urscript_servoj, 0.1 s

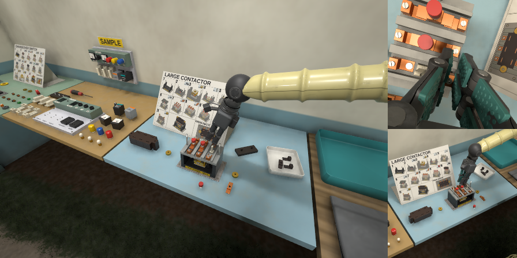R joints 117 25 69 108 -67 -57 -6, 665 107 136, 4 30 -95, 99 -14 0, 11. Torso joints 567. Base. Camera 133 25 580, 76 23 -60, 29 -96 0
servoj([2.0378, 0.4293, 1.2027, 1.8892, -1.1725, -0.9911, -0.1120])
rq_move(230)
set_torso([0.567])
set_base([0.000, 0.000, 0.0000])

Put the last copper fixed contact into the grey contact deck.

servoj([2.0271, 0.4306, 1.2030, 1.8927, -1.1878, -0.9880, -0.1056])
rq_move(239)
set_torso([0.566])
set_base([0.000, 0.000, 0.0006])
